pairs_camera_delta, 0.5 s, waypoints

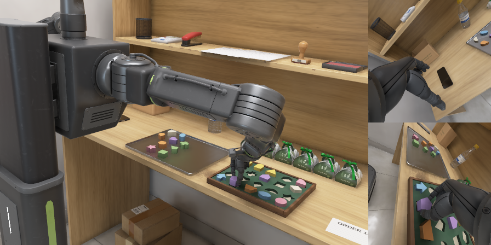R 163 174 1078, -6 94 33, -23 -34 91, 16, tips 13 19 104, 12 58 105, 5 37 55, -8 35 49, -18 35 45. L -403 -234 1427, -5 94 33, -66 22 -72, 81, tips 13 10 103, 18 -89 104, 3 -90 105, -11 -90 102, -24 -88 86. Base. Camera 552, 5 -94 -33

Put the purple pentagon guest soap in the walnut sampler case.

R: position x=-1 y=+10 z=+3 rotation rx=+0.0 ry=+0.0 rz=-0.1 grip=-15 thumb thumb_x=+0 thumb_y=+3 thumb_z=+0 index index_x=+0 index_y=-4 index_z=+0 middle middle_x=+0 middle_y=+0 middle_z=+0 ring ring_x=+0 ring_y=+0 ring_z=+0 little little_x=+0 little_y=+0 little_z=+0 | L: position x=+0 y=+0 z=+0 rotation rx=-0.1 ry=+0.0 rz=-0.1 | base forward=+0 left=+0 turn_left=+0.0
